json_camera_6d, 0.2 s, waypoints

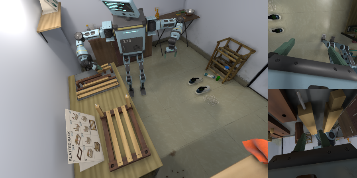R -426 -271 1587, 67 13 73, -50 -64 58, 41. L 437 -392 1497, 9 63 77, -99 14 0, 110. Base. Camera 1084, -9 -63 -77
{"right": {"position": [-0.426, -0.271, 1.587], "rotation": [-0.545, 0.755, 0.364, -0.504, -0.642, 0.577], "gripper": 0.041}, "left": {"position": [0.437, -0.392, 1.497], "rotation": [0.105, 0.764, -0.637, -0.990, 0.138, 0.001], "gripper": 0.110}, "base": [0.000, 0.000, 0.000]}

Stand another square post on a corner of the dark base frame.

{"right": {"position": [-0.425, -0.266, 1.593], "rotation": [-0.545, 0.755, 0.364, -0.504, -0.642, 0.577], "gripper": 0.038}, "left": {"position": [0.437, -0.392, 1.497], "rotation": [0.105, 0.764, -0.637, -0.990, 0.138, 0.001], "gripper": 0.110}, "base": [0.000, 0.000, 0.000]}
